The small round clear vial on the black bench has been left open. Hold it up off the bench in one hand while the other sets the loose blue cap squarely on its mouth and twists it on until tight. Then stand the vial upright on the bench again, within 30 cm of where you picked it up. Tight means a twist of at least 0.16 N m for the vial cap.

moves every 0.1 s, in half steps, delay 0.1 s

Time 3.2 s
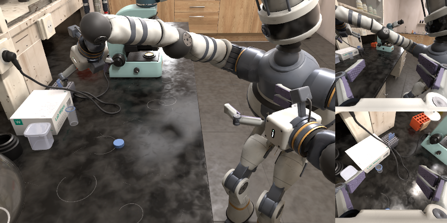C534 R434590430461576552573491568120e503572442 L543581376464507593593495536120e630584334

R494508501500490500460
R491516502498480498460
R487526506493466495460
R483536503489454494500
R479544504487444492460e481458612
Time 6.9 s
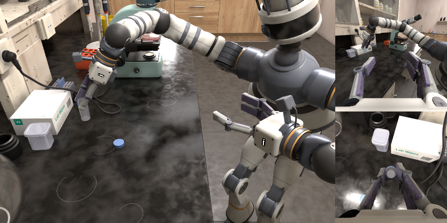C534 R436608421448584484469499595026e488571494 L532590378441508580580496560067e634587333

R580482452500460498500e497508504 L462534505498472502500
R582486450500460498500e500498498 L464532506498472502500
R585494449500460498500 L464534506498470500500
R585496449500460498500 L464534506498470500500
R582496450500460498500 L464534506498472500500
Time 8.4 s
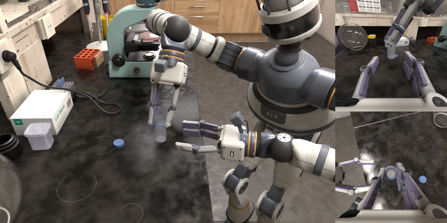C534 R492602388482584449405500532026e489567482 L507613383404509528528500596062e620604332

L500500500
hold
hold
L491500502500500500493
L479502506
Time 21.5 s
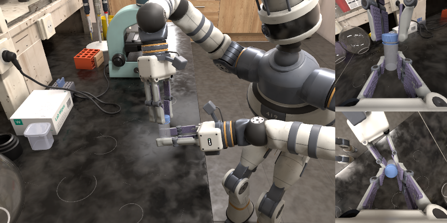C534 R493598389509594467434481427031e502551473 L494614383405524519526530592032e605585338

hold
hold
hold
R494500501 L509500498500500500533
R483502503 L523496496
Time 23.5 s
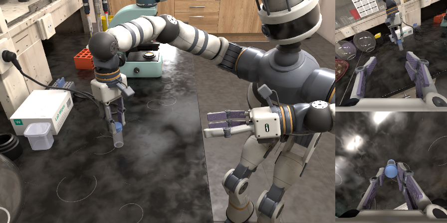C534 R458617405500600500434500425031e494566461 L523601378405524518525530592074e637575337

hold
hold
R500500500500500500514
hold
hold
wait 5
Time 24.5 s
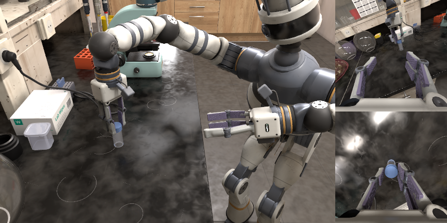C534 R458617405500600500434500425042e494566461 L523601378405524518525530592074e637575337

R502494500500500502525
R502480500
R505466505495500507500
R511456508490500512500
R516452515484500519500e503462574 L500500500
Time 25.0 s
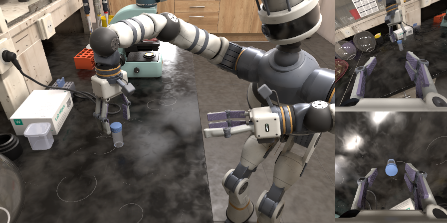C534 R458613405498600499434498425070e495564463 L523601378405524518525530592074e637575337

R521454518480500523500e498472589
R523456518477500526500e497482595
R525458519477500526500e500490587
R521466516482500521500e499500569
R516474513485498516500e495510550
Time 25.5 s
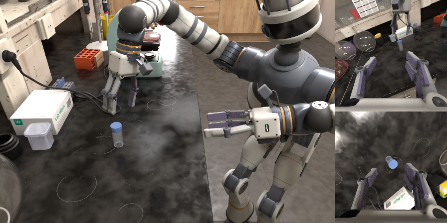C534 R463602409476595482438471428070e495557484 L523601378405524518525530592074e637575337

R509484508490500510500e493512529
hold
R502498500500500500500
hold
hold
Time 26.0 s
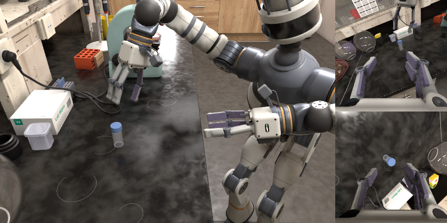C534 R466598411468591474441460430070e495559491 L523601378405524518525530592074e637575337

hold
hold
hold
hold
hold
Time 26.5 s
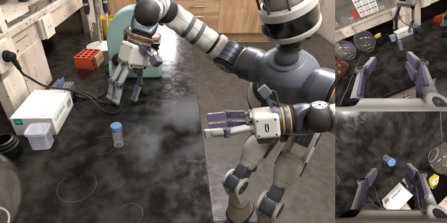C534 R466598411469591474441460430070e495559491 L523601378405524518525530592074e637575337

hold
hold
hold
hold
hold
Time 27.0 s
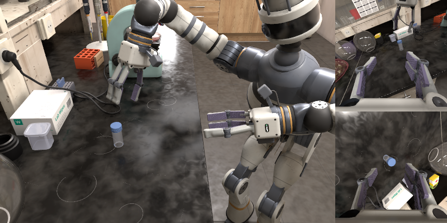C534 R466598411469591474441460430070e495559491 L523601378405524518525530592074e637575337

done
